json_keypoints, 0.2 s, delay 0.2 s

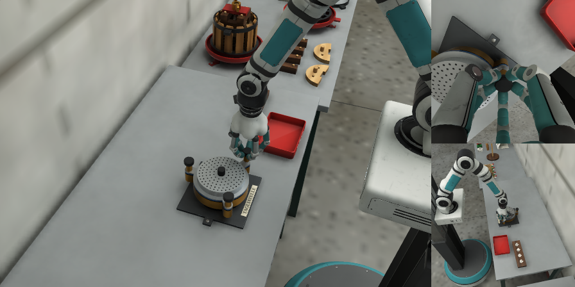R 485 4 119, 0 0 -100, -97 23 0, 24, tips 0 -19 146, 19 -6 145, 12 17 145, -12 16 145, -18 -6 145. Base. Camera 230 870 1010, 27 -67 -69, -92 -39 2
{"arm": {"points": [485.2, 3.8, 238.8, 506.4, -1.3, 118.8, 463.7, 8.6, 118.8], "thumb": [0.0, -19.0, 145.6], "index": [19.0, -5.9, 145.3], "middle": [12.0, 16.7, 145.5], "ring": [-12.1, 16.1, 145.3], "little": [-18.3, -5.7, 145.5]}, "base": [0.0, 0.0, 0.000]}

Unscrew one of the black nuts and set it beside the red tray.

{"arm": {"points": [486.8, 0.4, 275.6, 499.7, -6.4, 155.6, 473.4, 6.6, 155.6], "thumb": [0.0, -6.0, 138.6], "index": [1.0, -2.0, 135.3], "middle": [2.2, -0.3, 134.5], "ring": [0.1, 2.3, 135.3], "little": [-0.2, 0.4, 134.5]}}
